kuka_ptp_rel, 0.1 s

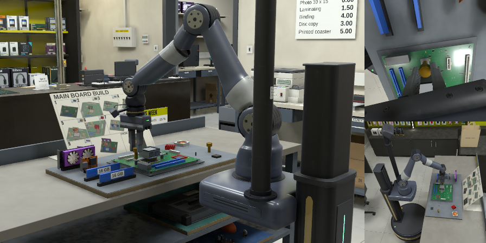R joints -17 38 88 0 55 99, 495 138 93, 0 0 -100, 99 15 0, 23. Torso joints 533. Base. Camera -766 1138 469, 71 -69 -17, -70 -72 0

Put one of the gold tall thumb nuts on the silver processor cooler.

PTP_REL {A1 0.00, A2 -0.01, A3 0.01, A4 0.01, A5 -0.01, A6 4.04}
GRIP(16.8)
